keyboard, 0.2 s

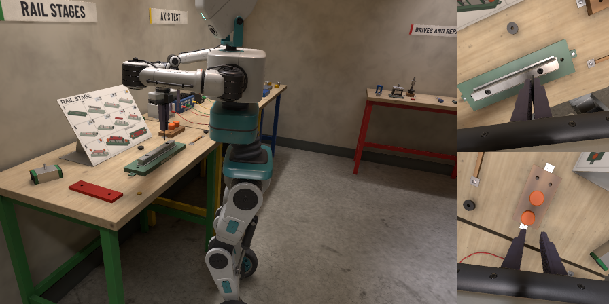R -279 466 1727, 0 100 0, -100 0 10, 28. L -268 458 1362, 0 100 1, 58 0 82, 5. Base. Camera 588, 2 38 92, 100 -5 0

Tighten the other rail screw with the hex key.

L> a3 r2 s7 q19 x5
